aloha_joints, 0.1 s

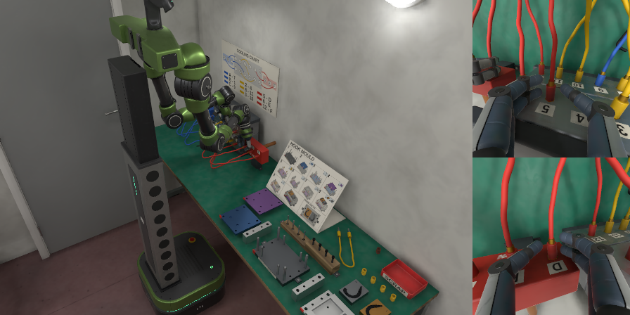R joints -33 15 81 -24 -107 -62, 496 29 949, 4 25 -97, -3 97 25, 26, tips 0 -22 145, 12 21 147, -12 21 146. L joints -5 4 104 -27 -105 -91, 496 199 995, 6 -25 -97, 1 97 -25, 27, tips 0 23 145, 12 -21 146, -12 -21 146. Torso joints 793. Base. Camera -520 -1490 2150, 44 69 -57, 84 -54 -1
[-0.089, 0.067, 1.807, -0.468, -1.827, -1.589, 0.21, 0.000, 0.023, 0.145, 0.012, -0.021, 0.146, -0.012, -0.021, 0.146, -0.575, 0.264, 1.419, -0.416, -1.862, -1.085, 0.21, 0.000, -0.022, 0.145, 0.012, 0.021, 0.147, -0.012, 0.021, 0.146, 0.793, 0.000, 0.000, 0.000]

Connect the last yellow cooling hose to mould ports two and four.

[-0.089, 0.069, 1.803, -0.468, -1.826, -1.589, 0.23, 0.000, 0.024, 0.145, 0.012, -0.023, 0.147, -0.012, -0.022, 0.146, -0.574, 0.267, 1.415, -0.415, -1.861, -1.085, 0.23, 0.000, -0.023, 0.145, 0.012, 0.022, 0.146, -0.012, 0.022, 0.146, 0.793, 0.000, 0.000, 0.000]
